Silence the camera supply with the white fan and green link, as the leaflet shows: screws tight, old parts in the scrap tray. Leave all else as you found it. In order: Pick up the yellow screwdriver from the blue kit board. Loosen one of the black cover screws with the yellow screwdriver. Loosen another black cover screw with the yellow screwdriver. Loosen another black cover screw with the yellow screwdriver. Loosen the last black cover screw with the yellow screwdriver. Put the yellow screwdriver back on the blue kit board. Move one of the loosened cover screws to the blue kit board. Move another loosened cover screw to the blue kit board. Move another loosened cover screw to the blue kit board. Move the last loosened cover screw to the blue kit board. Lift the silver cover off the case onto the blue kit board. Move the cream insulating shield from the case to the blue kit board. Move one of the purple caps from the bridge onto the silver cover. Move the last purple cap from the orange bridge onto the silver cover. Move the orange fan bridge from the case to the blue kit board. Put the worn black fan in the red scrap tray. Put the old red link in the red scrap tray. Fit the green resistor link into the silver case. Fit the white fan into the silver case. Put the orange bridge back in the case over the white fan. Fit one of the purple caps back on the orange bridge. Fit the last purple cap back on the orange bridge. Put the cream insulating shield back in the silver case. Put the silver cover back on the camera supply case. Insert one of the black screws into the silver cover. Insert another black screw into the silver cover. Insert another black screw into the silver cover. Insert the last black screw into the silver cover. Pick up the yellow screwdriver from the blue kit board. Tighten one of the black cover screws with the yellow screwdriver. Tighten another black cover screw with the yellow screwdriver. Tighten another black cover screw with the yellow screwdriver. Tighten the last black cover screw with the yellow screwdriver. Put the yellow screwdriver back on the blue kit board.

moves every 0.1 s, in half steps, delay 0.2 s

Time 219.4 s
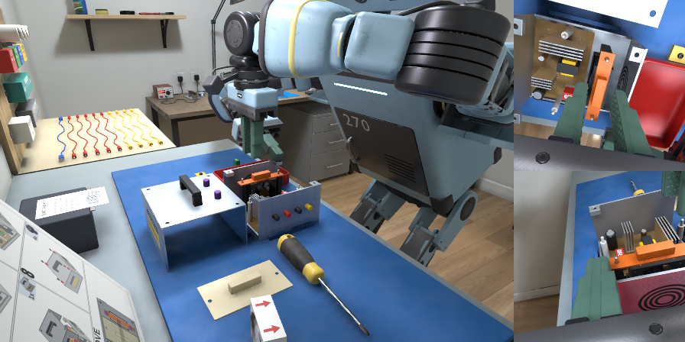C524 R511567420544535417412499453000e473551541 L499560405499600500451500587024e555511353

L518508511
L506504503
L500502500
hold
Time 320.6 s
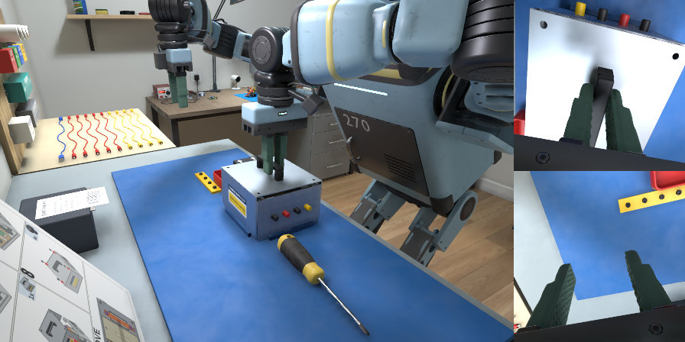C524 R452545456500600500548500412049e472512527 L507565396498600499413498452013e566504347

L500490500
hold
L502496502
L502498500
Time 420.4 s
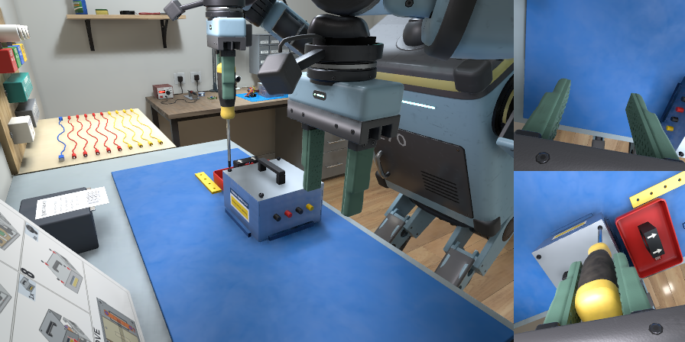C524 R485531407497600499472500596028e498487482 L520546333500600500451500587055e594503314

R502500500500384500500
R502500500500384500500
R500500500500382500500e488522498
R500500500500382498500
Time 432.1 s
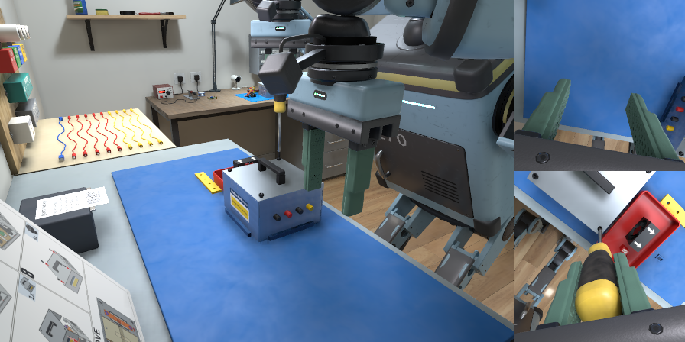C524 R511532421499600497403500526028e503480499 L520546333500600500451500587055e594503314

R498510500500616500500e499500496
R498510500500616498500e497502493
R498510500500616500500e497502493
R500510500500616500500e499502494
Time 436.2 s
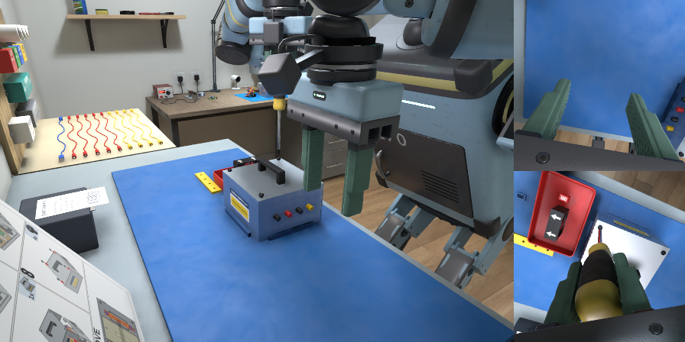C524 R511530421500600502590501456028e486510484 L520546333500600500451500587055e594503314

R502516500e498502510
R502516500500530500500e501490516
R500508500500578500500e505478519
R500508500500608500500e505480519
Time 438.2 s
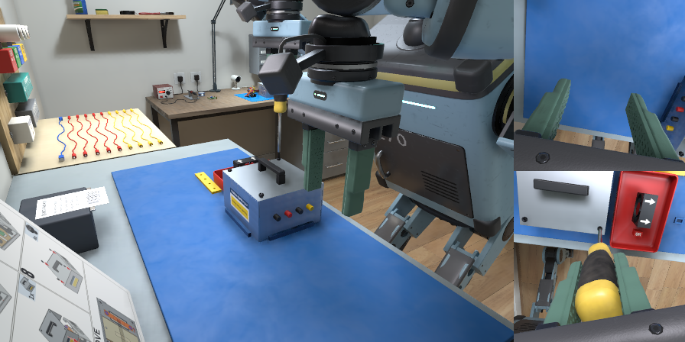C524 R511532421497600497433500574028e499484498 L520546333500600500451500587055e594503314

R500508500500612500500e505494495
R500508500500614498500e501500494
R500508500500616498500e499500494
R500504500500596500500e499500496
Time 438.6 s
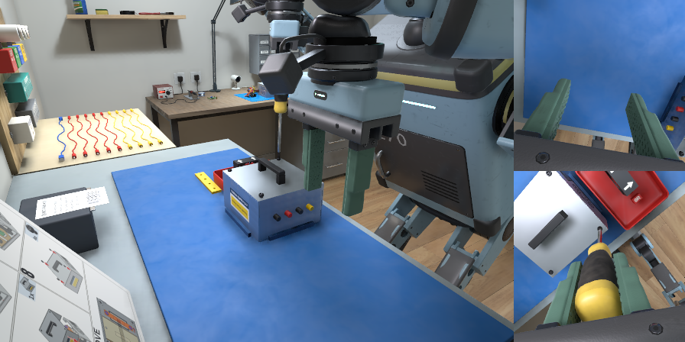C524 R511532421496600500512501599028e503479497 L520546333500600500451500587055e594503314

R500496500500550500500
R500490500500492498500
R500490500500434500500
R500496500500396500500
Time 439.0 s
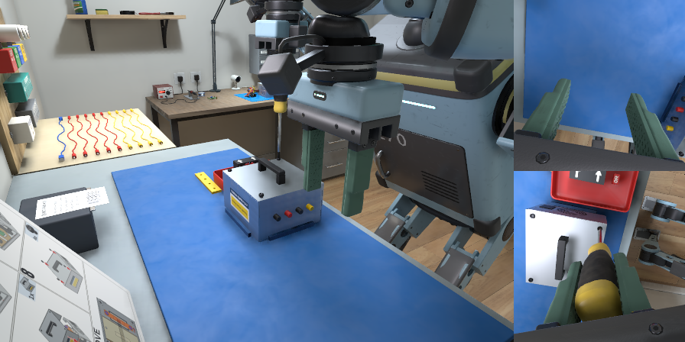C524 R511531421497600501560501580028e503479497 L520546333500600500451500587055e594503314

R500500500500384500500
R498500498500384500500
R498500498500384500500
R500500500500384500500e481530495
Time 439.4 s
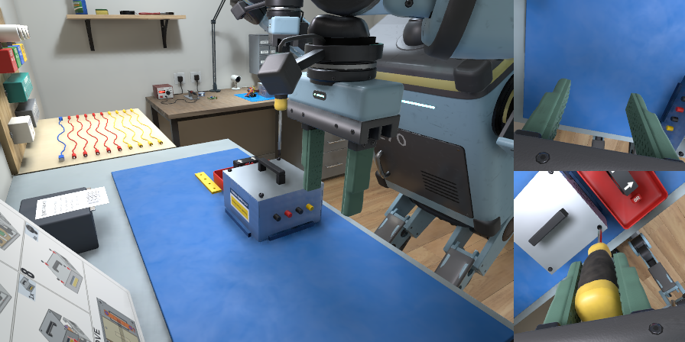C524 R511531421497600499487500599028e498485496 L520546333500600500451500587055e594503314

R502500500500382500500
R502500500500382500500
R500500500500384500500
R500500498500384500500e486528487
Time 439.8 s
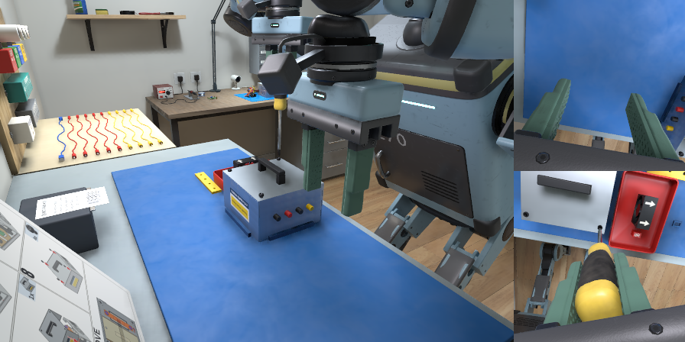C524 R511531421498600497415500552028e493493495 L520546333500600500451500587055e594503314

R500500498500382500500
R502500500502382500500
R502500500500384500500e489528484
R500500500500384500500
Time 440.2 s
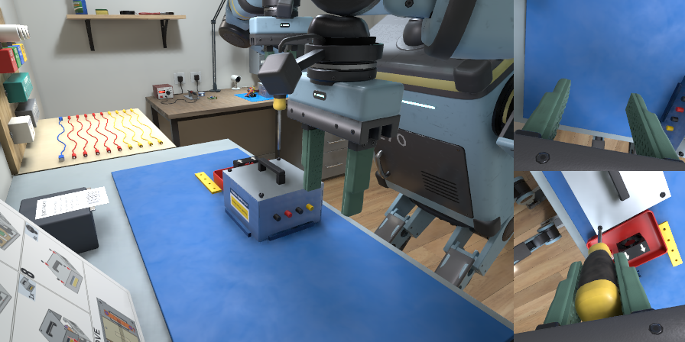C524 R511531421500600497406499466028e489500492 L520546333500600500451500587055e594503314

R500500502500382500500
R500500502500382500500
R500500500500384500500e493526479
R500500500502384500500
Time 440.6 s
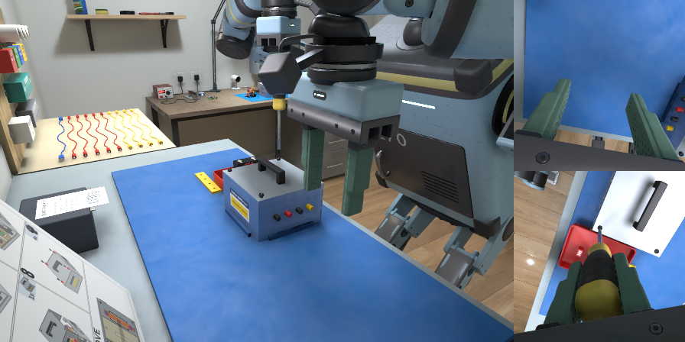C524 R512531421502600498468499405028e487507488 L520546333500600500451500587055e594503314

R500500500502386500500e498510486
R500500500500388500500e502494498
R500498502500388500500e502494502
R500498502500402500500e502494500
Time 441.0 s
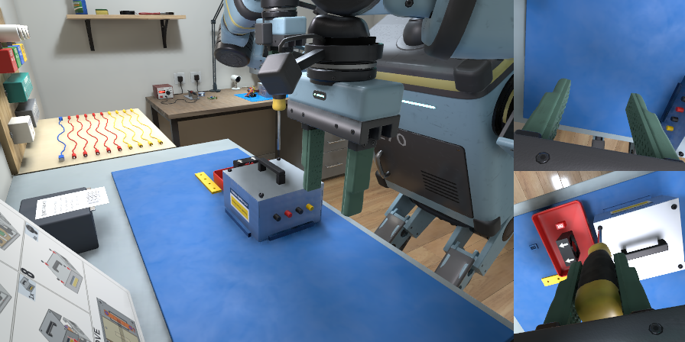C524 R511531421502600501552500415028e486512484 L520546333500600500451500587055e594503314

R500500500500446500500
R500500500500484500500
hold
hold
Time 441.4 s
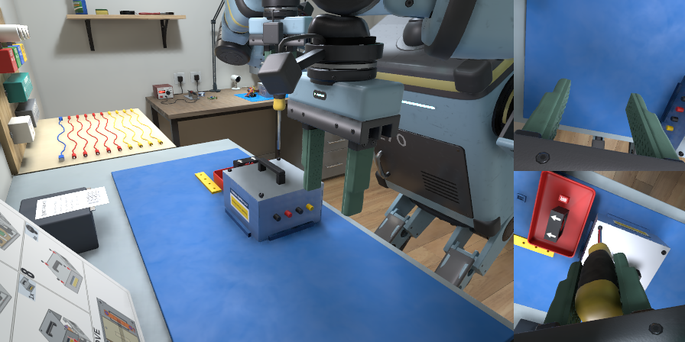C524 R511531421501600502589500455028e486511484 L520546333500600500451500587055e594503314

R502510500e499500506
R502518500500508500500e500494512
R500514500500550500500e503484517
R500508500500594500500
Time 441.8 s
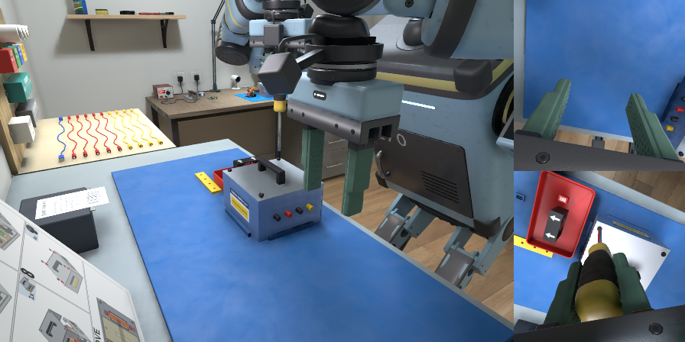C524 R512532421501600502589500455028e486511484 L520546333500600500451500587055e594503314

R500508498500612500500
R500508498500618498500e507478519
R500508500500618498500e510470522
R500508500500618500500
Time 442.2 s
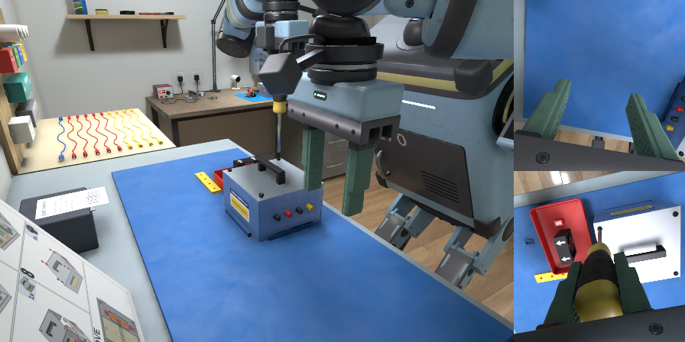C524 R512532421502600501540500409028e487506488 L520546333500600500451500587055e594503314

R500508500500618500500
R498508498500620498500e511474516
R498508498500620498500e516468515
R500508500500618500500e516470515
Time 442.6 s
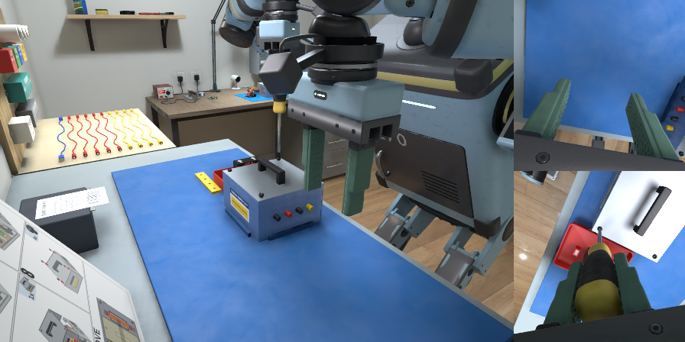C524 R512532421501600498454499411028e489500492 L520546333500600500451500587055e594503314

R500508500500618500500e516472513
R500508500500618498500e518468511
R500508500500618498500e521468510
R500508500500618498500e521468506
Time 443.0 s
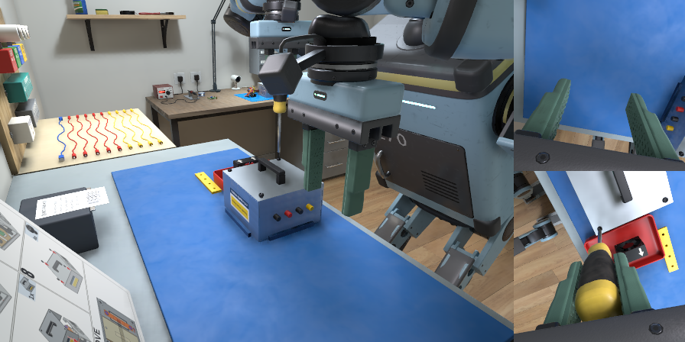C524 R511532421500600496402499481028e493493496 L520546333500600500451500587055e594503314

R500508500500618498500e524468504
R500508500500618498500e526466502
R500508500500616498500e526466500
R500508500500614500500e523472498
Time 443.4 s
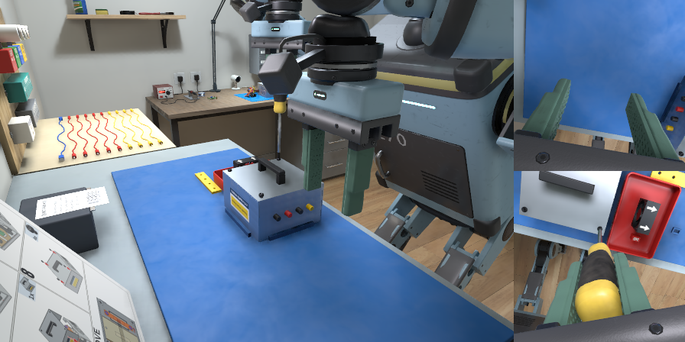C524 R511532421497600497423500564028e498485498 L520546333500600500451500587055e594503314

R500508500500614500500e513486496
R500508500500614498500e503496494
R500508500500614498500e499500494
R500508500500614500500e499502496
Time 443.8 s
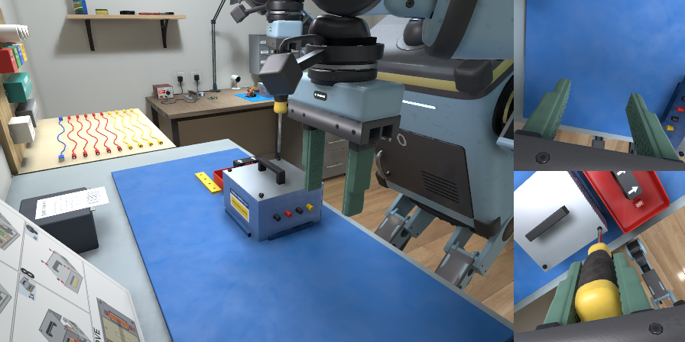C524 R511532421496600499499501600028e503479498 L520546333500600500451500587055e594503314

R500500500500580500500e498502498
R500492500500528500500
R500490500500466500500
R500494500500414498500
